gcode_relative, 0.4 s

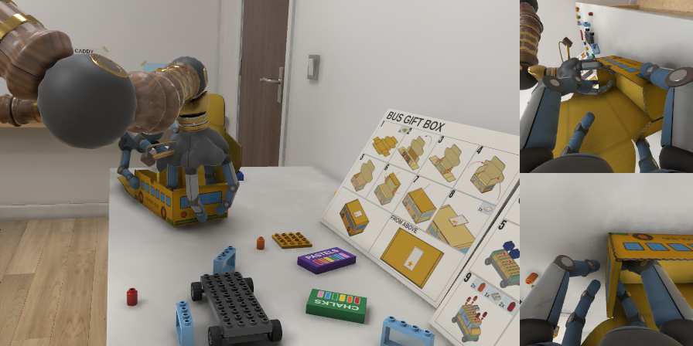R 662 -197 41, 20 5 -98, 65 74 17, 40, tips 0 -30 179, 32 0 179, 0 30 179, -30 0 179. L 633 -3 117, 9 -94 -34, -63 21 -75, 119, tips 0 90 179, 48 0 176, 0 -48 176, -107 -7 178. Base. Camera 191 -1131 371, 53 82 -23, 84 -53 6

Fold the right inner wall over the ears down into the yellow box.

T1 G91 G1 X-0.2 Y-1.7 Z-0.8 A0.0 B0.0 C0.0 S40.0
T1 M100 (index) -1.8 -0.1 -1.3
T2 G91 G1 X-0.8 Y-0.5 Z-1.7 A0.0 B0.0 C0.0 S109.9
T2 M100 (thumb) 0.0 4.0 0.0
T2 M100 (index) 5.2 0.0 2.0
T2 M100 (middle) 0.0 -5.3 2.0
T2 M100 (ring) -4.9 -1.3 -0.1
